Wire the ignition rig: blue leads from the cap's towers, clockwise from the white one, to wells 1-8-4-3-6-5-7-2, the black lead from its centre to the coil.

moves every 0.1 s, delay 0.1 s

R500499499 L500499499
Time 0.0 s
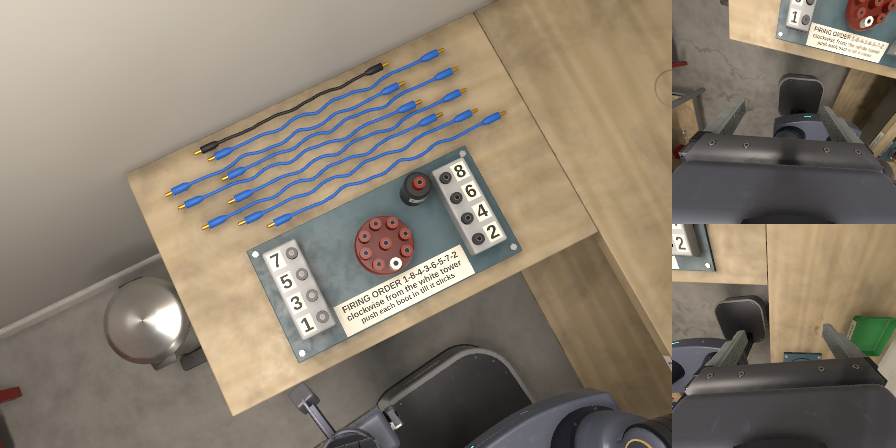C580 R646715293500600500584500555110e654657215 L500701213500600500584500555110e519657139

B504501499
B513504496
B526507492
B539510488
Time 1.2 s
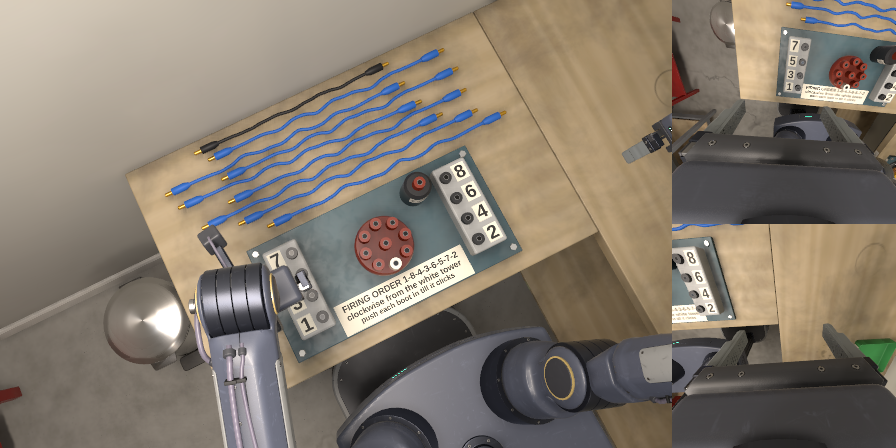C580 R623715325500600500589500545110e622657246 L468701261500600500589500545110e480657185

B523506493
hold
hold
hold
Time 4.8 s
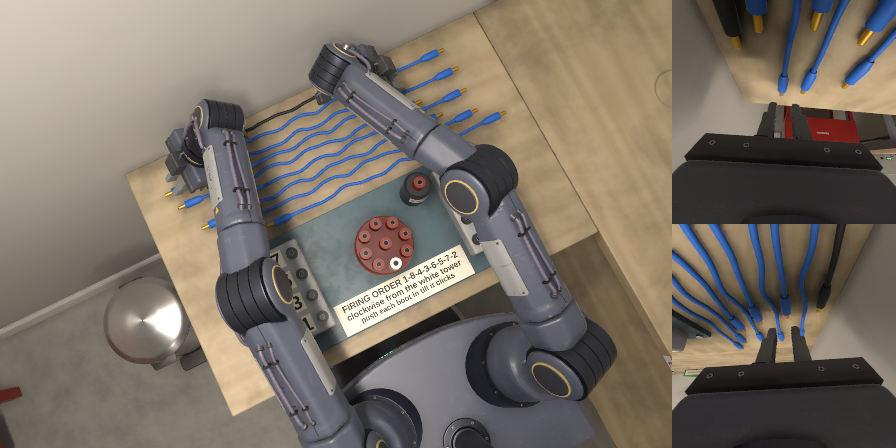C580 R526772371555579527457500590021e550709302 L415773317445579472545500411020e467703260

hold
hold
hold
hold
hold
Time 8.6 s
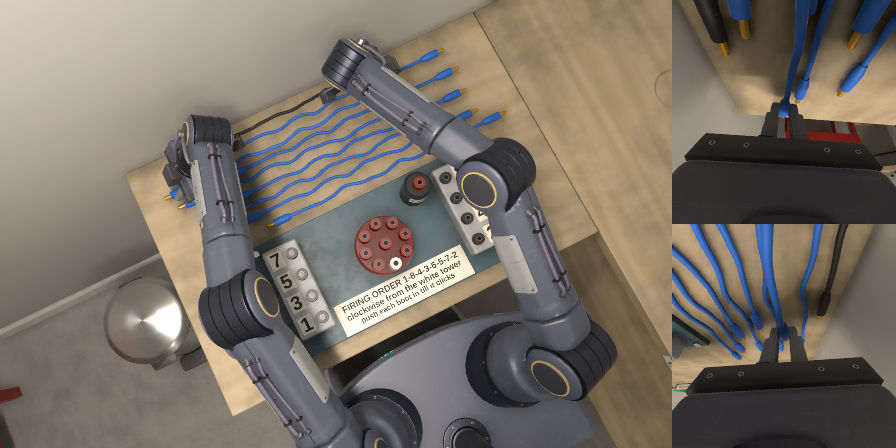C580 R527771369542588521455500589014e558701303 L417774312458588479544500410014e461696252

R509474463491499517500 L521492463508499483500
R506477460491499517500 L525494463508499483500
R503481460491499516500 L527494466508499483500
R500484459491499516500 L529492467509500483500
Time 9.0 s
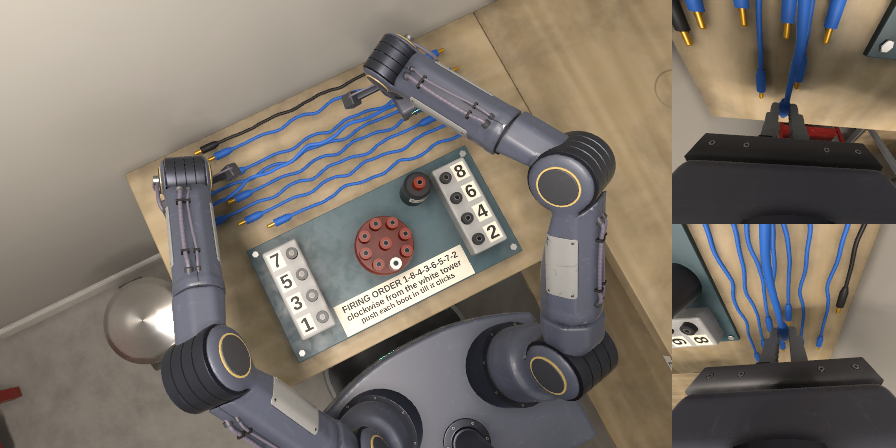C580 R530758352516598509454499589014e583681298 L427770296483598492545500411014e454679229

R498487459491499517500 L530491469509500483500
R496489459491499516500 L531491471508500484500
R495492459491498516500 L533491473508500484500
R494493459491498516500 L534491474508500483500
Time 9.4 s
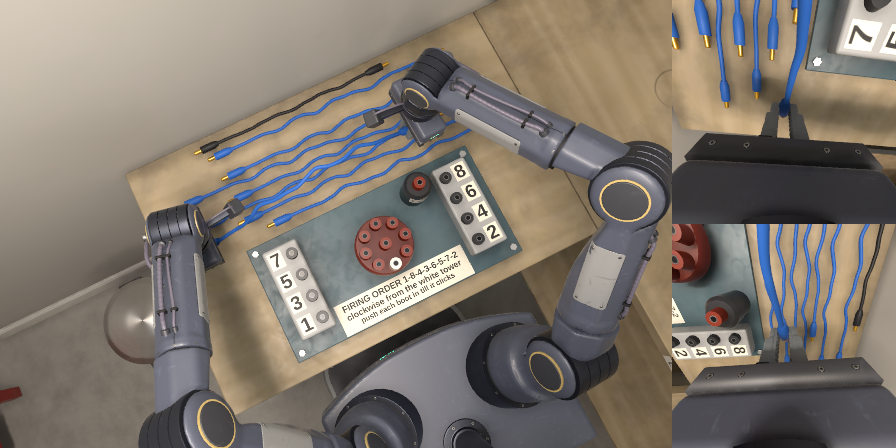C580 R529753337495600498453499588014e594675293 L438767285504600503546501411014e453673215

R494494457490498516500 L535492475508500483500
R493496455490498516500 L537493475508500483500
R493498455491498516500 L539493476508501484500
R494498454491497516500 L541493476508501484500
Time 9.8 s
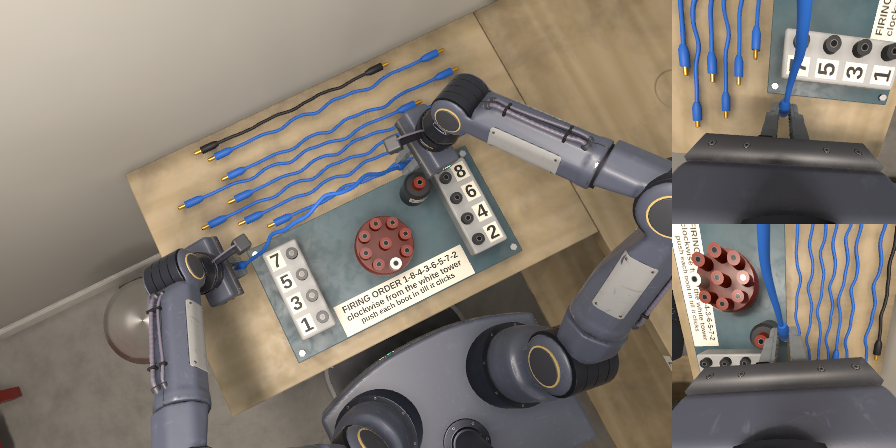C580 R526751316470594483450500587014e608671286 L455763273531594517546501411014e455667197

R495498451490497516500 L543492476508501483500
R497497452490497516500 L542490476508501483500
R498496453490497515500 L541488476508501483500
R500495454490497515500 L541486476508501483500
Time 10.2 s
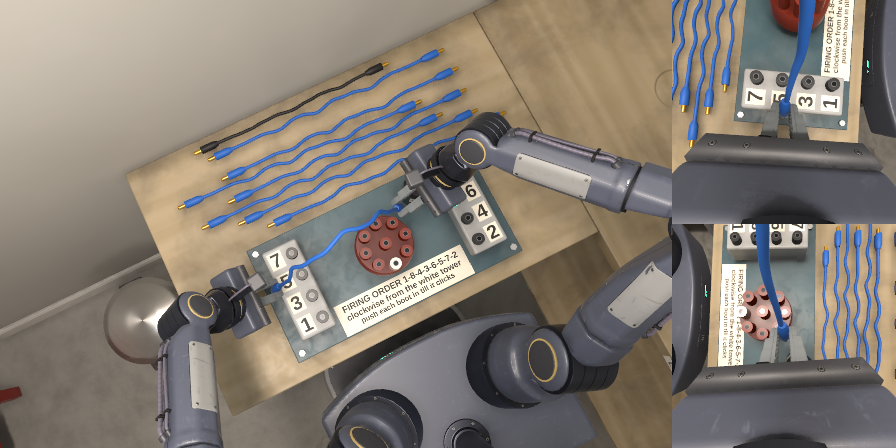C580 R524750296450581469447499585014e617669280 L472760263552581527545501411014e461663187

R501498456490497515500e522506497 L539488477508501484500
R503502460491498514500e521511503 L535492478507501485500
R502510472493499510500e514513510 L524502484505500489500
R501515485496499505500e507513514 L513511491502500494500
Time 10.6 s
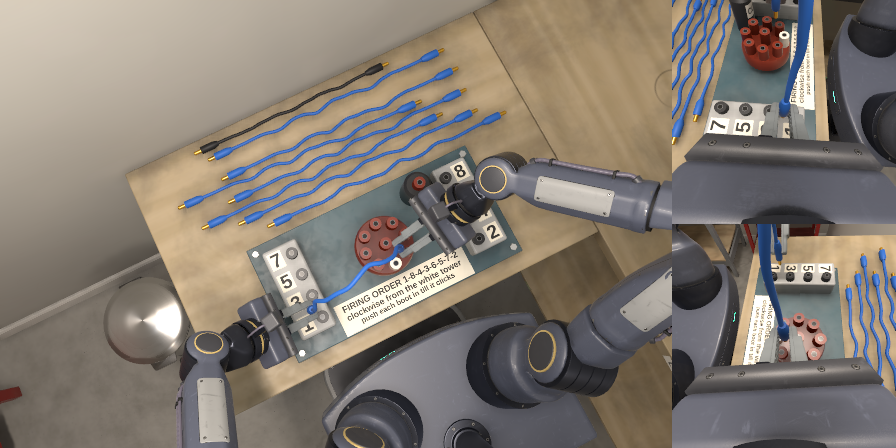C580 R524750279436565458444499583014e625673281 L488756254569564534544501410014e464662183

R500511494 L505510496
R501504498
hold
hold
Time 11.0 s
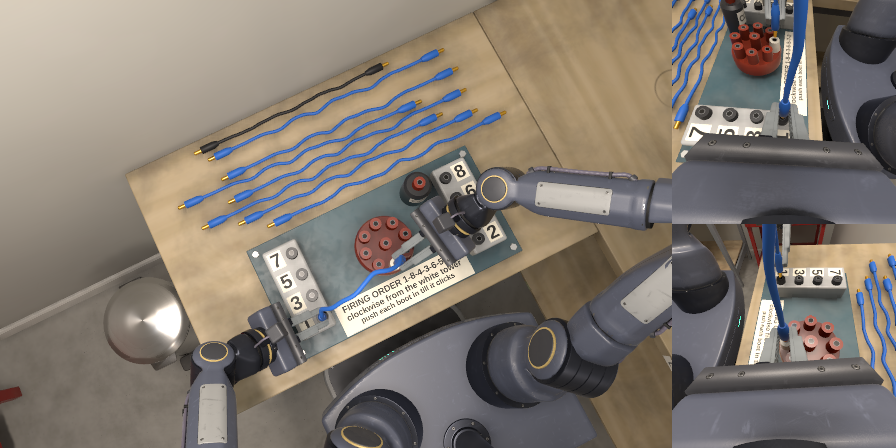C580 R524754277435562456443500583014e625675284 L490759252571562535544500410014e462663183

hold
hold
L501500499
hold
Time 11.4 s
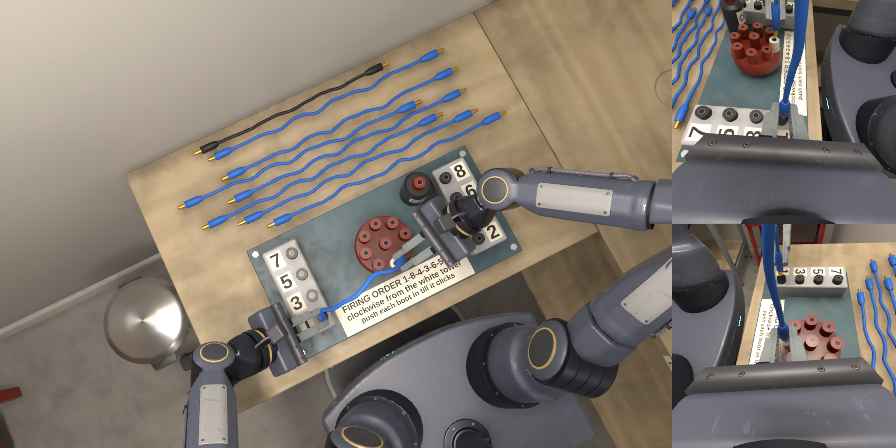C580 R524754277435562456443500583014e625675283 L490759252571562535544500410014e462663183

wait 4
R500500500 L500500500501500500500
hold
hold
hold
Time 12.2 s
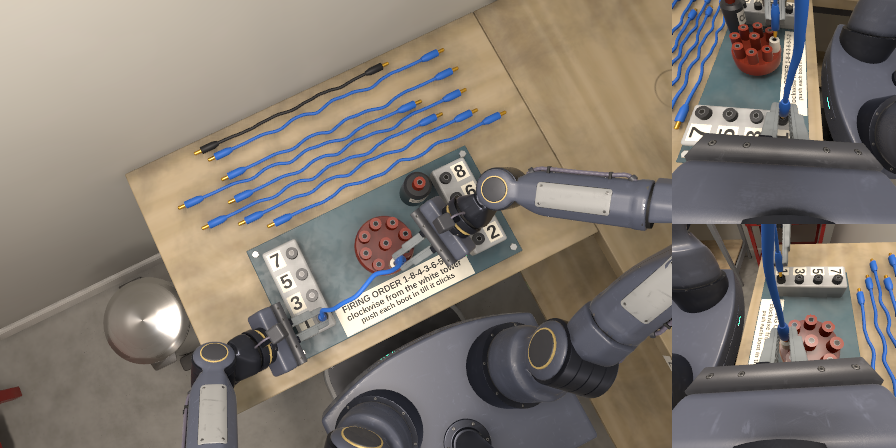C580 R524755277435562456443500582014e625675284 L490759252571561535544500410014e462663183

R499500499500500501500 L500500499
R498501500499501502500 L499501500500500499500
R498503500 L499503500
R499504500 L500504500
R500505499 L500505499
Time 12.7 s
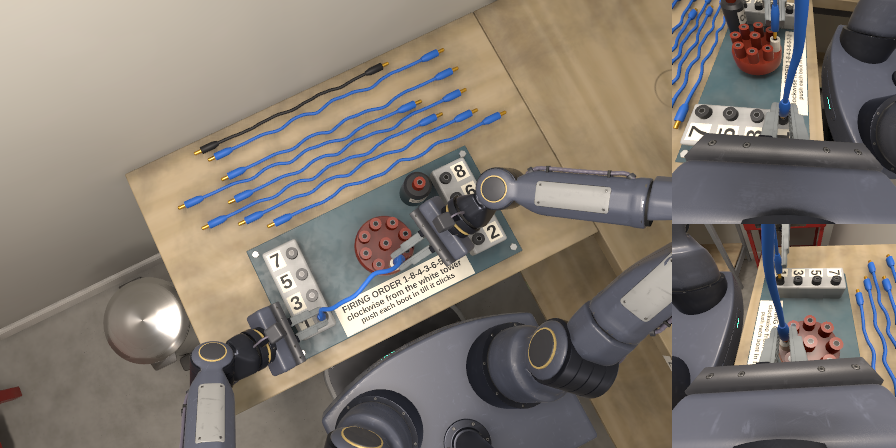C580 R524755277434560456444500583014e625677285 L489760253571561535544500410014e460664184

R501505499 L500506499
R501506499
hold
hold
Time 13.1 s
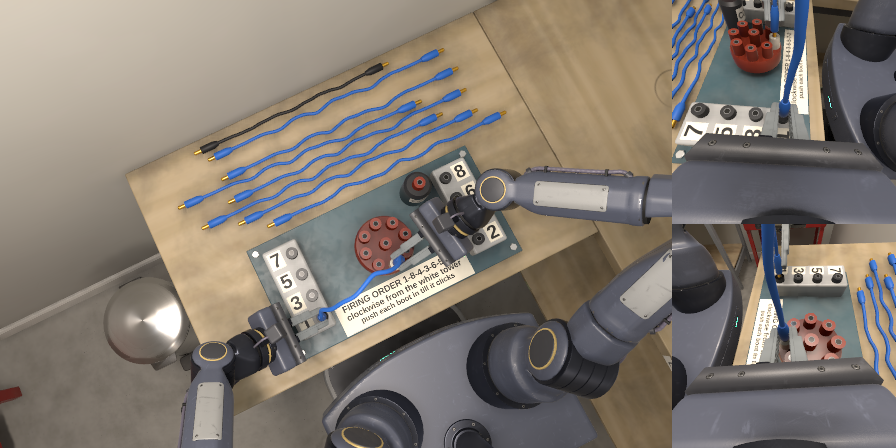C580 R524757277434560455444500583014e625678287 L489762252572560535544500410014e458665185

hold
R500505499501500500500 L500506500
R500510499 L500511500
R500512499 L500514500
R500514499 L500515500
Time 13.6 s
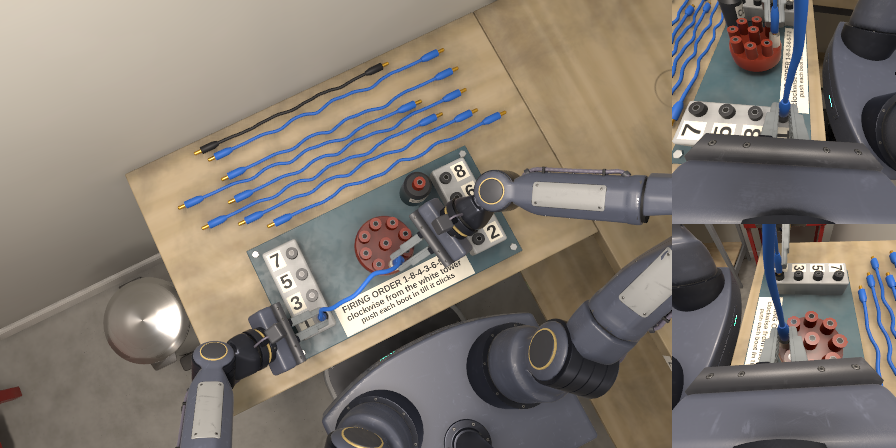C580 R524759277434560456444499583014e625680289 L489763252572560535544500410014e456666186

L500513500
L500511500
R500507499 L500508500
R500503499 L500504500
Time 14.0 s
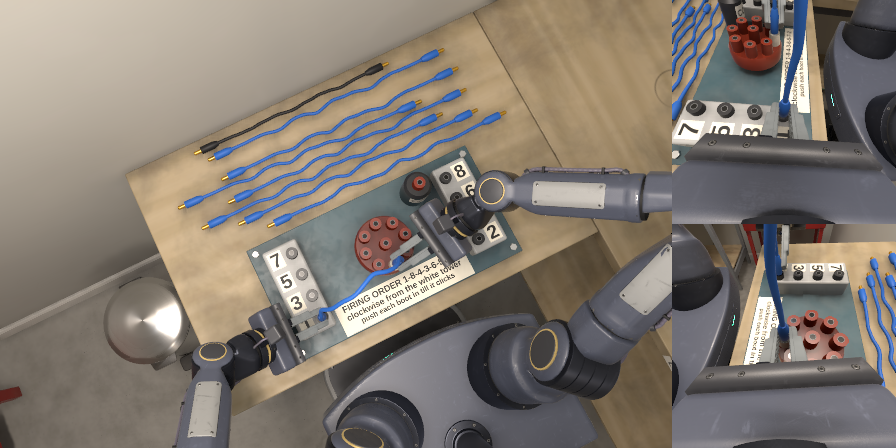C580 R524760277433559455444499583014e626681290 L489764252573559536544500410014e455667186

R500500499 L500501500
R500498499 L500498500
hold
hold
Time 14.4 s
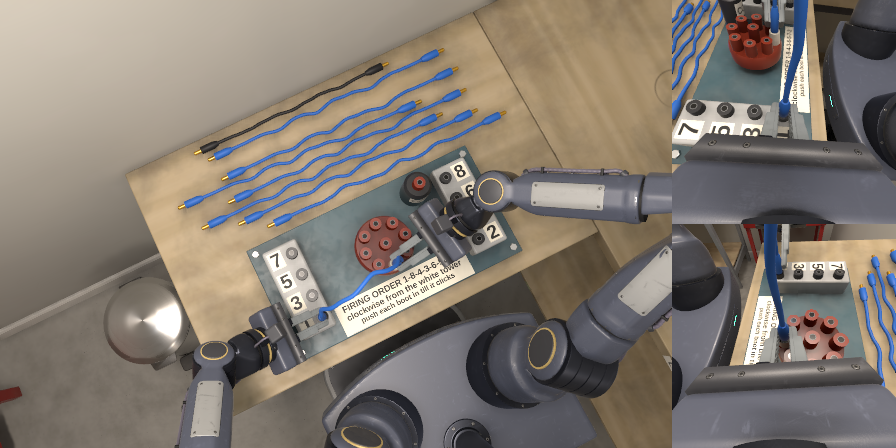C580 R524760277434561456444500583014e625679288 L490764252572561535544499410014e457666185

R500498500500500500510 L499498500500500500510
R500498500500500500505 L499498500500500500505
hold
hold
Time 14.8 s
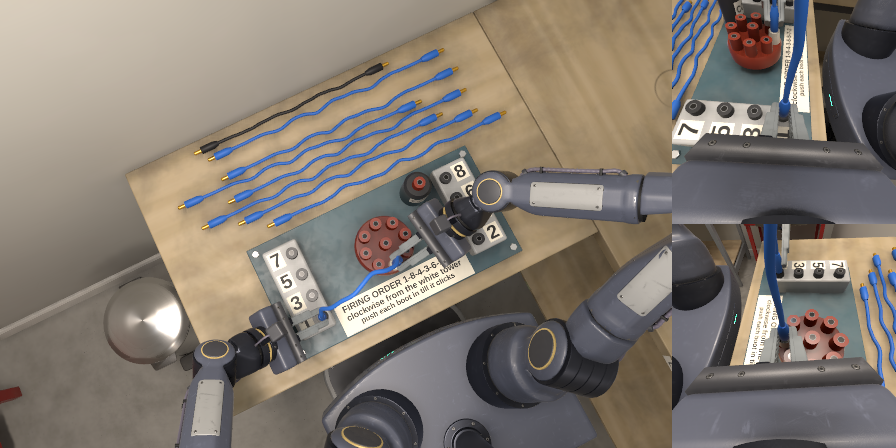C580 R524760277435561456444500583014e624679288 L489764253572561534544499410018e456666186

hold
R501499499 L501500499
R502499500 L500499498
R510495506501500499500 L492496496499500502500
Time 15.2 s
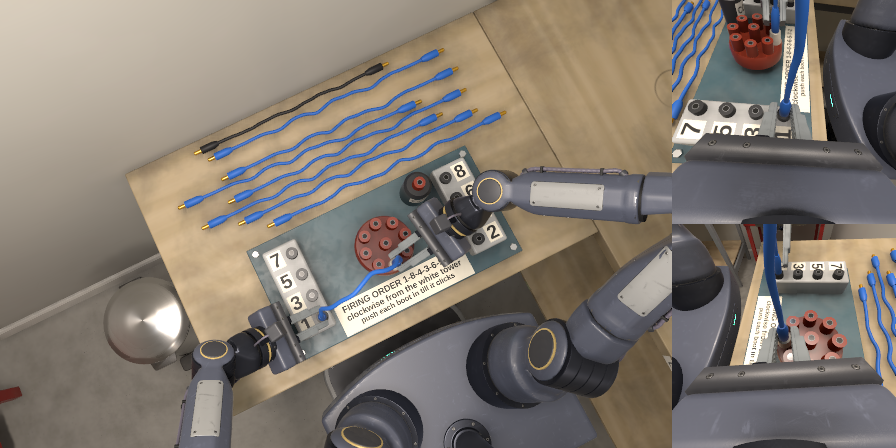C580 R523759277434561456444500583019e625679288 L489764253572561535544499410019e457666185

R518492513503500496500 L483494494498501505500
R525493522506501491500 L478497495496501510500
R528496529508501487500 L476502498494502514500
R528499534510501485500 L476504505492502516500
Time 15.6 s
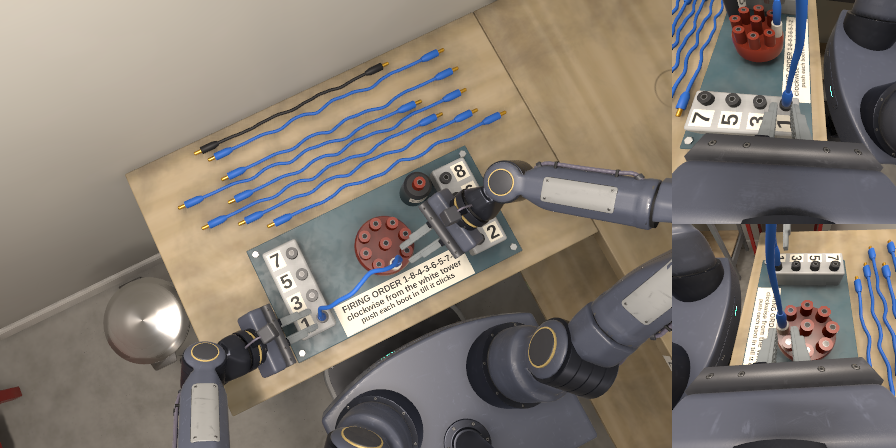C580 R530757283438567459444500583019e626673281 L483762251567567532543500410019e461664184

R524502535510501485500 L479505512492501517500
R521502537510501485500 L481503519492501518500
R519501539510501484500 L483501524492501517500
R517501541510502484500 L483500529493500517500
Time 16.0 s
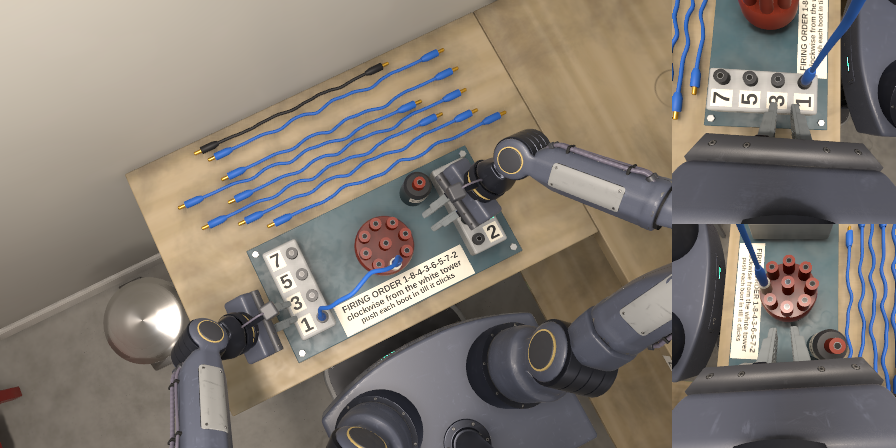C580 R542757300457586472446500584019e621668276 L473764257546587520541499409019e461663189

R515502543510502484500 L483499533493499517500
R513503545511502484500 L484499537493499518500
R512504546511502484500 L484500539492499518500
R510506546510502483500 L484501539492499518500
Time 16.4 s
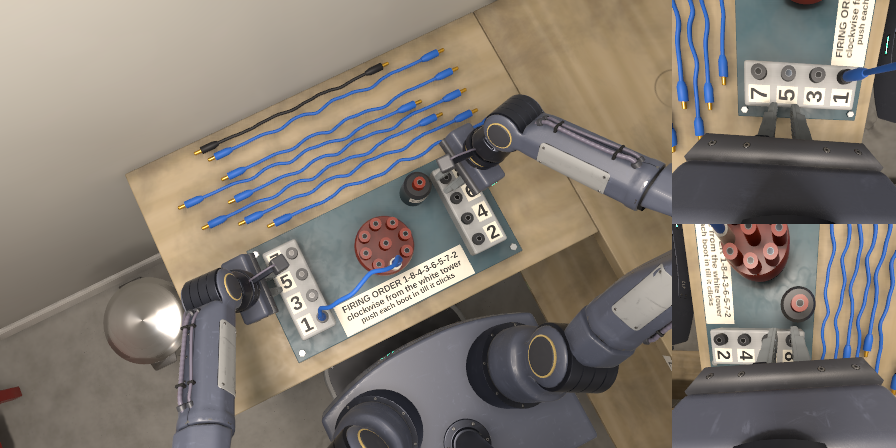C580 R548758319478597487448500585019e615670282 L465764272523597510541500409019e458666202

R508508544510502484500 L484503537493500517500
R506509543510502484500 L484504536493500517500e500515546
R506510542510501484500 L484505535493499517500
R504512542510501483500 L483506535493499517500
